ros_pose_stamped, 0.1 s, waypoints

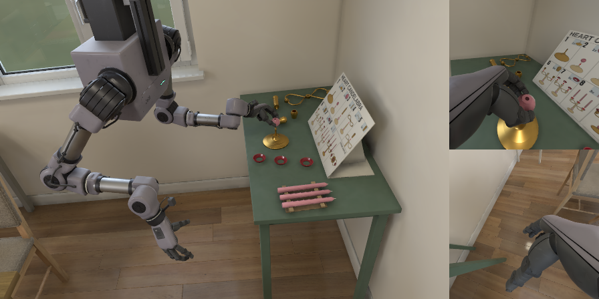R 242 -297 70, 36 55 -75, 26 -84 -48, 96, tips 15 -12 123, 26 105 124, 5 106 125, -16 106 122, -40 102 103. L 430 376 120, 72 -4 -69, -5 -100 0, 34, tips 15 -21 124, 23 -70 125, 5 -71 125, -12 -43 56, -28 -40 51. Base. Camera 661 -943 1033, -28 73 -62, 96 27 -10
right_pose: {position: {x: 0.2420, y: -0.2968, z: 0.0701}, orientation: {x: -0.934, y: -0.075, z: -0.214, w: 0.277}}
right_gripper: {position: 0.0960}
right_thumb: {thumb_x: 0.0150, thumb_y: -0.0121, thumb_z: 0.1231}
right_index: {index_x: 0.0259, index_y: 0.1054, index_z: 0.1244}
right_middle: {middle_x: 0.0050, middle_y: 0.1064, middle_z: 0.1253}
right_ring: {ring_x: -0.0161, ring_y: 0.1062, ring_z: 0.1217}
right_little: {little_x: -0.0397, little_y: 0.1020, little_z: 0.1032}
left_pose: {position: {x: 0.4299, y: 0.3756, z: 0.1200}, orientation: {x: 0.920, y: -0.023, z: 0.391, w: 0.010}}
left_gripper: {position: 0.0342}
left_thumb: {thumb_x: 0.0150, thumb_y: -0.0211, thumb_z: 0.1242}
left_index: {index_x: 0.0225, index_y: -0.0698, index_z: 0.1251}
left_middle: {middle_x: 0.0050, middle_y: -0.0707, middle_z: 0.1250}
left_ring: {ring_x: -0.0118, ring_y: -0.0428, ring_z: 0.0558}
left_little: {little_x: -0.0278, little_y: -0.0402, little_z: 0.0509}
base: {forward: 0.0000, left: 0.0000, turn_left: 0.000}

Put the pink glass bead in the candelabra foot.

right_pose: {position: {x: 0.2420, y: -0.2968, z: 0.0701}, orientation: {x: -0.935, y: -0.072, z: -0.213, w: 0.273}}
right_thumb: {thumb_x: 0.0150, thumb_y: -0.0120, thumb_z: 0.1231}
right_ring: {ring_x: -0.0161, ring_y: 0.1062, ring_z: 0.1218}
left_pose: {position: {x: 0.4304, y: 0.3751, z: 0.1135}, orientation: {x: 0.925, y: -0.022, z: 0.378, w: 0.012}}
left_gripper: {position: 0.0198}
left_thumb: {thumb_x: 0.0160, thumb_y: -0.0349, thumb_z: 0.1215}
left_index: {index_x: 0.0215, index_y: -0.0629, index_z: 0.1241}
left_middle: {middle_x: 0.0050, middle_y: -0.0647, middle_z: 0.1238}
left_ring: {ring_x: -0.0117, ring_y: -0.0428, ring_z: 0.0558}
left_little: {little_x: -0.0276, little_y: -0.0403, little_z: 0.0508}
base: {forward: -0.0002, left: 0.0003, turn_left: 0.000}
